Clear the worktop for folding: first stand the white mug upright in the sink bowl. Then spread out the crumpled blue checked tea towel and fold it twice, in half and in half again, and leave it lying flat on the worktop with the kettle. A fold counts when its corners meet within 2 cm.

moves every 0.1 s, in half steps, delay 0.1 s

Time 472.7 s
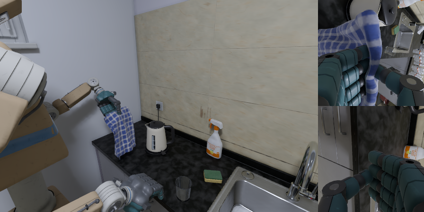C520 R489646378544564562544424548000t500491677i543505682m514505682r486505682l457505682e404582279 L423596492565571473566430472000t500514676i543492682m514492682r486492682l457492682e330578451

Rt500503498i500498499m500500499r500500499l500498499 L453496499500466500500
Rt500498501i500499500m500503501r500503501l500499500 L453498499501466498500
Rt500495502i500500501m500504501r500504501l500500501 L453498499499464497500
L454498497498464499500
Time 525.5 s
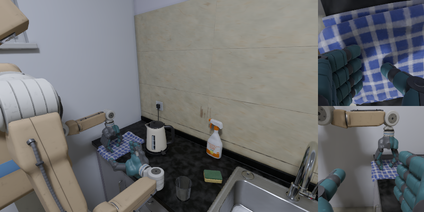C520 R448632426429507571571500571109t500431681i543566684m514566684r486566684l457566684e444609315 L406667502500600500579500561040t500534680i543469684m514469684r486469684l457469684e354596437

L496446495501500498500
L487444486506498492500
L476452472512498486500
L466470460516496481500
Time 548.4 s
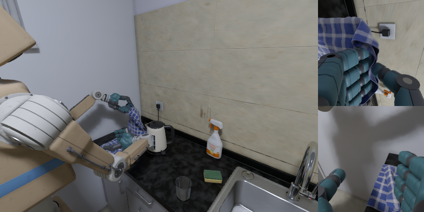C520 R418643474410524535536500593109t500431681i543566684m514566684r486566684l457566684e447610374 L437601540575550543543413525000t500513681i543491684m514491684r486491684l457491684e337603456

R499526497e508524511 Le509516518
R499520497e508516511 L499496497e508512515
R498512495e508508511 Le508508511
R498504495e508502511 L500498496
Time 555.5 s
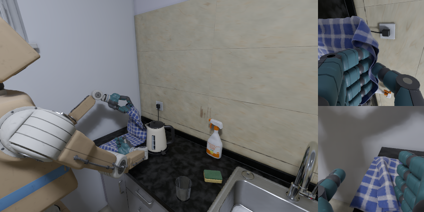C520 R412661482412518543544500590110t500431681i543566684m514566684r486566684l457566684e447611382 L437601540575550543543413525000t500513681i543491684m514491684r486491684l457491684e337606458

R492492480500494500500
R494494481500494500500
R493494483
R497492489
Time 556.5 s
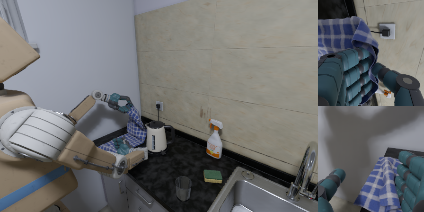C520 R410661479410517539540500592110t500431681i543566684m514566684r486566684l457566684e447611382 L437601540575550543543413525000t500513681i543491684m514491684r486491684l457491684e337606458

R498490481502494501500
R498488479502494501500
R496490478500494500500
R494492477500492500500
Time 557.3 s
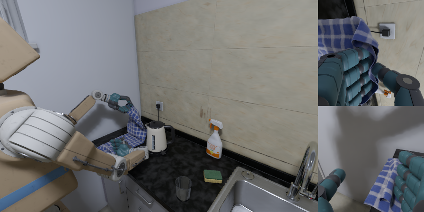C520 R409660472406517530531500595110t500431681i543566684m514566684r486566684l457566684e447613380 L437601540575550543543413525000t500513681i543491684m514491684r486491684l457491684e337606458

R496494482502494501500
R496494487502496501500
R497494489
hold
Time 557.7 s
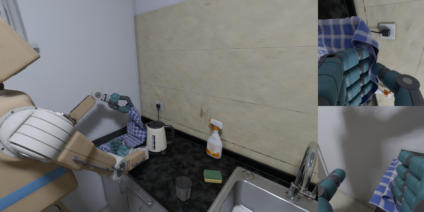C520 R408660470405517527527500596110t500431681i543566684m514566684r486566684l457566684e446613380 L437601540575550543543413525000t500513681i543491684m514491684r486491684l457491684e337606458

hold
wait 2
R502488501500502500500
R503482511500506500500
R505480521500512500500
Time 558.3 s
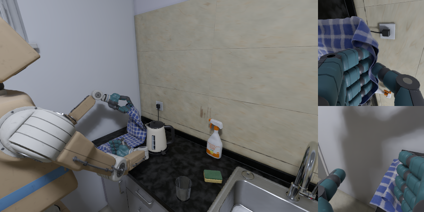C520 R409659471406517528528500596110t500431681i543566684m514566684r486566684l457566684e446613380 L437601540575550543543413525000t500513681i543491684m514491684r486491684l457491684e337606458

R508482529500516500500
R512488533500518500500
R515494537500520500500
R515496537500520500500
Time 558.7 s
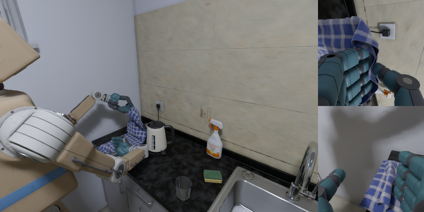C520 R411657479410517539540500592110t500431681i543566684m514566684r486566684l457566684e446613379 L437601540575550543543413525000t500513681i543491684m514491684r486491684l457491684e337606458

R514496534500518500500
R510500525501514498500
R505508512501510498500
R503512504
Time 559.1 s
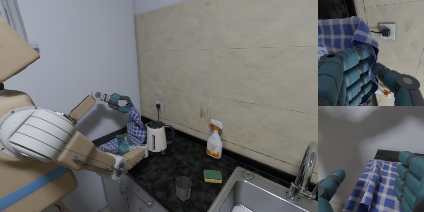C520 R414658486415518549550500587110t500431681i543566684m514566684r486566684l457566684e446612381 L437601540575550543543413525000t500513681i543491684m514491684r486491684l457491684e337606458

R501512498
R501510494
R499508493
R499502493
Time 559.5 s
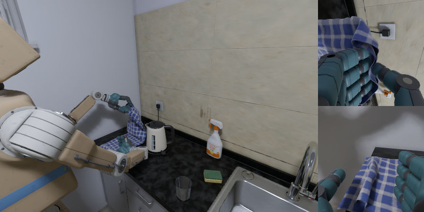C520 R414661487415517550551500586110t500431681i543566684m514566684r486566684l457566684e448609384 L437601540575550543543413525000t500513681i543491684m514491684r486491684l457491684e337606458

hold
hold
hold
hold
hold
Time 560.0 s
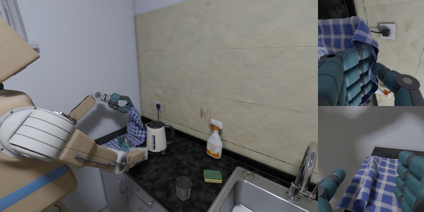C520 R414662487415517550551498586110t500431681i543566684m514566684r486566684l457566684e448609384 L437601540575550543543413525000t500513681i543491684m514491684r486491684l457491684e337606458

hold
R497498485497498501500 L497498492
R493498478497494501500 L493502487
R488498471496490503500l500500499 L489504483
R486498466496488503500 L485502481
R487498464497488501500 L485504481
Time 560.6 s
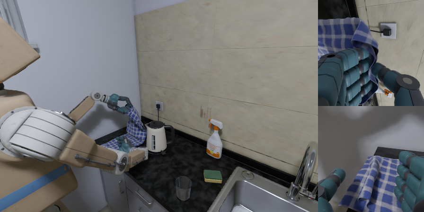C520 R412662485413517546547498588110t500431681i543567684m514567684r486567684l457567684e448609384 L435602538575550543543413525000t500513681i543491684m514491684r486491684l457491684e334608456

R487498464497488501500 L488504480502502501500
R487498464496488503500l500499500 L488504480
R487496464495488502500 L487506482
R487496464495486502500l500498500 L488506485501500498500
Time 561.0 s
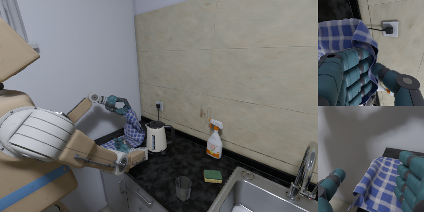C520 R410662479409517539539498592110t500431681i543567684m514567684r486567684l457567684e448610383 L432604534575550543544413524000t500513681i543491684m514491684r486491684l457491684e330611454

R487498464496486503500 L488506485502500496500
R489498465497486501500 L488506485
R489498465496486500500 L489508483501502498500
R490496468495488502500 L489506486
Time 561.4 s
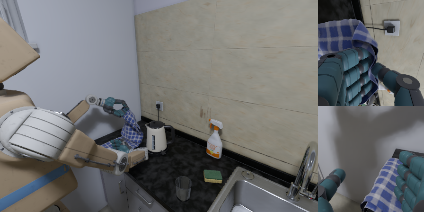C520 R408662473406517530530498595110t500431681i543567684m514567684r486567684l457567684e448609384 L429606531576548543542412524000t500513681i543491684m514491684r486491684l457491684e326613451

R490496470495492502500 L492504489501500498500
R493498478496494500500l500497500 L497500492501500498500
hold
Rl500497499 L499496497
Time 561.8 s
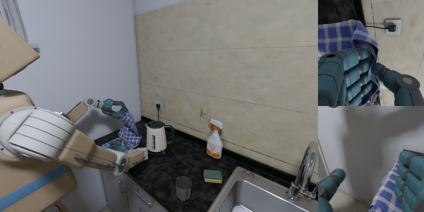C520 R407662470405517525525498597110t500431681i543567684m514567684r486567684l457567684e448609384 L428608529577547543541412523000t500513681i543491684m514491684r486491684l457491684e325614449

hold
hold
hold
hold
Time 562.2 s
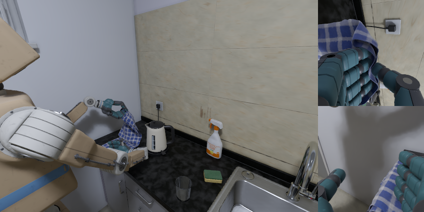C520 R407662470405517525525498597110t500431681i543567683m514567683r486567683l457567683e448609385 L428608530577547543541412523000t500513681i543491684m514491684r486491684l457491684e324614449

hold
hold
Rl500497500
hold
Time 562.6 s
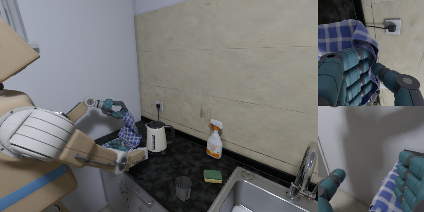C520 R407662470405517525525498597110t500431681i543567683m514567683r486567683l457567683e448609385 L428608529577547543541412523000t500513681i543491684m514491684r486491684l457491684e324614449

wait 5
Rl500496500
hold
hold
L506494501
L512492508
L521490520499498502500
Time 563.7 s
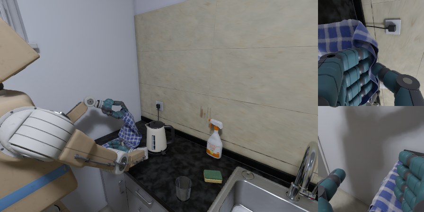C520 R407662470405517525525498597110t500431681i543566683m514566683r486566683l457566683e448609385 L429608530577547543541412523000t500513681i543491684m514491684r486491684l457491684e326613450

L534486531499496502500
L540486536499494502500
L542484537498494504500
R498498490 L536484534
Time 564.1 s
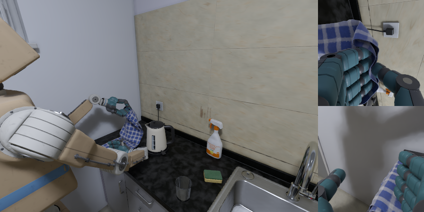C520 R407662470405517525525498597110t500431681i543566684m514566684r486566684l457566684e448609385 L436606538575549544542413525000t500513681i543491684m514491684r486491684l457491684e337609455

R499498493497502501500 L534486531501496503500
R503498499497506501500 L528490528
R505498507496508500500 L525490522500496500500
R510498512496510500500l500497499 L523492521
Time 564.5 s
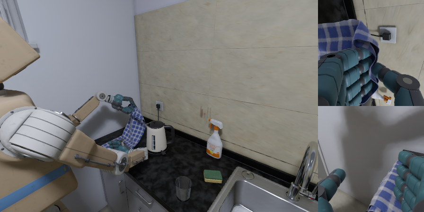C520 R407662471405517527527498596109t500431681i543566684m514566684r486566684l457565684e448609384 L443604545573550546543414527000t500513681i543491684m514491684r486491684l457491684e345605459

R511498514497512501500 L523492521
R511498514497514501500l500498499 L523492521502498501500
R511498514496514500500 L523494521500496500500
R511498517497514501500 L524492519500496500500
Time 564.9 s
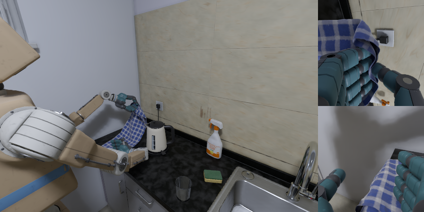C520 R409662476408517535535498594108t500431681i543565684m514565684r486565684l457565684e448610383 L448603551573550547542414527000t500513681i543491684m514491684r486491684l457491684e351600462

R511498519497514501500l500499499 L521492520
R513498518496514500500 L521492520502498501500
R514498521497514501500 L523492521502496501500
R514500521498514499500 L522492518500496500500
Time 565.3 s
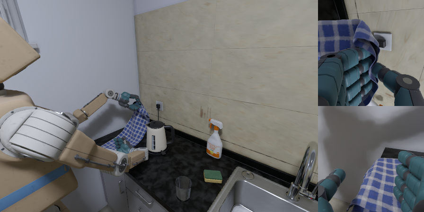C520 R412662482412517544544499590108t500431681i543565684m514565684r486565684l457565684e448609384 L453603557572550548542414528000t500513681i543491684m514491684r486491684l457491684e357595464

R517498520498514499500l500500499 L522492518
R515498519497514501500 L521492520500498500500
R516498522497514501500 L522492518500496500500
R513498518496514500500 L520492514
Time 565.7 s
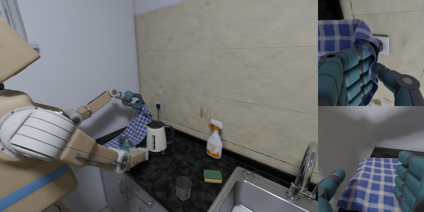C520 R415662489416516552553499585109t500431681i543565684m514565684r486565684l457565684e449607386 L458602562571551549541414530000t500513681i543491684m514491684r486491684l457491684e362589466

R512498513496512500500 L516494513502498501500
R505498503497508501500l500501499 L510492507
R505498496
L500496496
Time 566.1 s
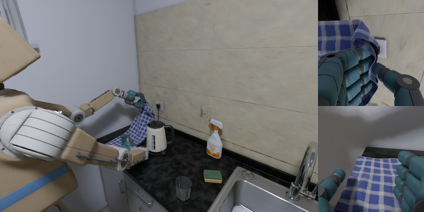C520 R418662493420517558558498581109t500431681i543565684m514565684r486565684l457565684e449606387 L462602565570551550541414530000t500513681i543491684m514491684r486491684l457491684e365586468

hold
hold
hold
Rl500502499
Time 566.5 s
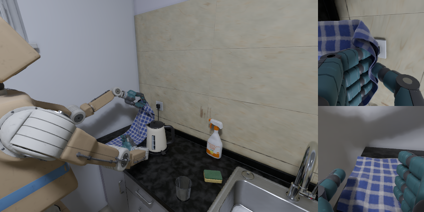C520 R418662493420517558558498581109t500431681i543565684m514565684r486565684l457565684e449606387 L462602565570551551541414530000t500513681i543491684m514491684r486491684l457491684e365586467

hold
hold
hold
hold
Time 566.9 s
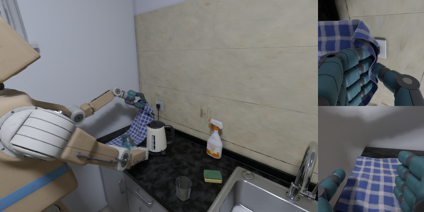C520 R418662493420517558558498581109t500431681i543566684m514566684r486566684l457566684e449606387 L462602565570551551541414530000t500513681i543491684m514491684r486491684l457491684e365586467

hold
hold
Rl500503499
R499494488e504490506
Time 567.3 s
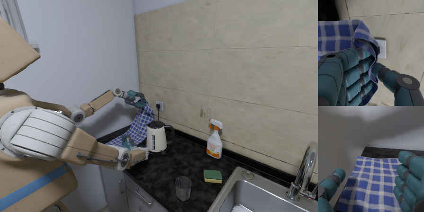C520 R418662493420517558558498581109t500431681i543566684m514566684r486566684l457566684e449606387 L462602565570551551541414530000t500513681i543491684m514491684r486491684l457491684e365586467

R499486488e505482507 Le508484502
R497478489e506470510 Le507478499
R497468489e507460513 L499496493e508472497
R497462489l500501500e507456513 Le508466497
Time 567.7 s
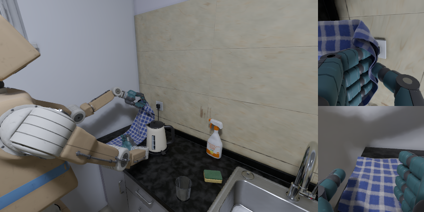C520 R418660493420517558559500581110t500431681i543566683m514566683r486566683l457566683e449604386 L462602565570550551541414530000t500513681i543491684m514491684r486491684l457491684e365584467

R497458489l500500499e506450514 Le510462498
R497454489l500499500e508446515 Le510458498
R498450490l500499500e508444515 Le513454497
R498450490e507446513 Le514452498
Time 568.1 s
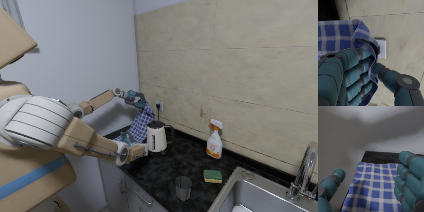C520 R418652493420517558559500581110t500431681i543567684m514567684r486567684l457567684e449595386 L461602565570550551541414530000t500513681i543491684m514491684r486491684l457491684e365578465

R497450489e506448510 L501496494e513452500
R497450489e505448512 Le513450500
R497452489e508444515 Le515450501
R498456490e511440519 Le515448501
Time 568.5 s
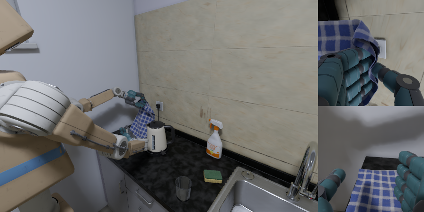C520 R418643493420517558559500581110t500431681i543566684m514566684r486566684l457566684e449587386 L462602565570550551541414530000t500513681i543491684m514491684r486491684l457491684e365571464

R498458490e509446518 Le514450503
R497464489e508456515 L499494493e514456503
R497470487e507464513 Le513462505
R497474487e507470513 L497492492
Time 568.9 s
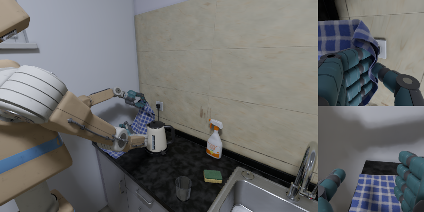C520 R418637493420517558559500581110t500431681i543566684m514566684r486566684l457566684e449580387 L462602565570550551541414529000t500513681i543491684m514491684r486491684l457491684e366565463

Re507478513
R497488489
hold
R498488490
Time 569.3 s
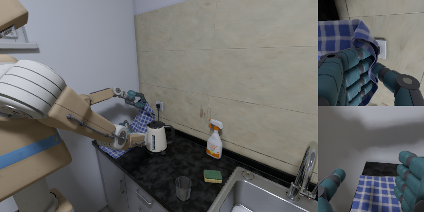C520 R418635493420517558559500581110t500431681i543566684m514566684r486566684l457566684e449579387 L461602565570551551541414530000t500513681i543491684m514491684r486491684l457491684e366564463

hold
hold
hold
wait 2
R501490480 L492492485
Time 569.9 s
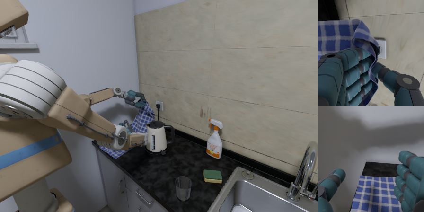C520 R418635493420517558559500581110t500431681i543566684m514566684r486566684l457566684e449579386 L462602565570551551541414530000t500513681i543491684m514491684r486491684l457491684e366564463

R505490469502502501500 L482490473501498498500
R510490449 L471488460501496498500
R515490431501504503500 L462484451501494498500
R521492414503506504500 L458486450501494498500
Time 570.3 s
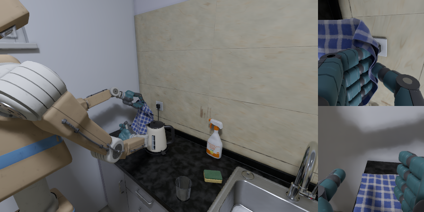C520 R421635484421517559560500580110t500431681i543566684m514566684r486566684l457566684e444591372 L455600559568550553539413531000t500513681i543491684m514491684r486491684l457491684e359575457

R526492405504504505500 L460494450500496500500
R528494402504504505500 L462500451501496498500
R529496403504504506500 L461508453
R529498403504504506500 L460516455504498497500
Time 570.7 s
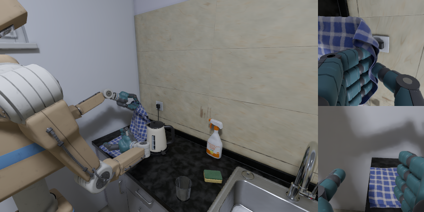C520 R427634463424514563564500577110t500431681i543566684m514566684r486566684l457566684e438601351 L446600548567549556538413531000t500513681i543491684m514491684r486491684l457491684e350585448

R531500404504506505500 L462522456
R535506405506510505500 L464526457504498497500
R538514407505512507500 L463526459504498497500
R542524409505516507500 L464528457502498496500
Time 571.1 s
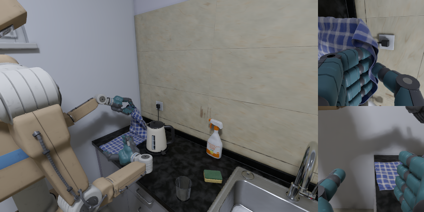C520 R434636442429510569570500572110t500431681i543566684m514566684r486566684l457566684e436605331 L438606539567546558536411530000t500513681i543491684m514491684r486491684l457491684e342594438

R544528415508518506500 L465528458502496496500
R540528426506518505500 L465528459502496496500
R533526440504514505500 L465526462502496496500
R523518460503510504500 L473520470
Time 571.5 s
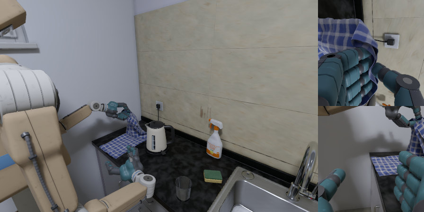C520 R443642426438505578578500562110t500431681i543566684m514566684r486566684l457566684e436605315 L430613530566544561532410530000t500513681i543491684m514491684r486491684l457491684e335599426

R515510476501506503500 L481514479500498500500
R505504489502504501500 L490506488
hold
R500496500500500500500
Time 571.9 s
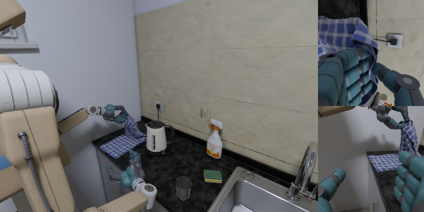C520 R445644423440503580580500560110t500431681i543566684m514566684r486566684l457566684e437604313 L427615528566544561532410530000t500513681i543491684m514491684r486491684l457491684e334601423

hold
hold
hold
hold
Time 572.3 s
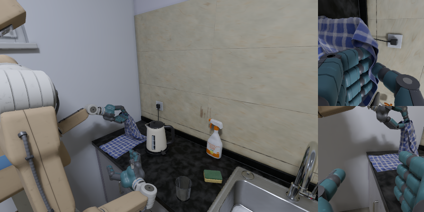C520 R445644423440503580580500560110t500431681i543566684m514566684r486566684l457566684e437604313 L427615528566544561532410530000t500513681i543491684m514491684r486491684l457491684e333601423

R498498499 L498496499
R499500502 L497498501
hold
hold
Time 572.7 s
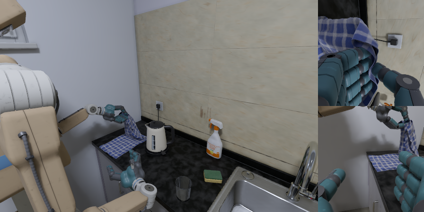C520 R445644424440503580580500560110t500431681i543566684m514566684r486566684l457566684e437605314 L427615528566544561532410530000t500513681i543491684m514491684r486491684l457491684e333601423

hold
hold
L491494491503498499500
R498498499 L482492486504498497500
L477490484504498497500
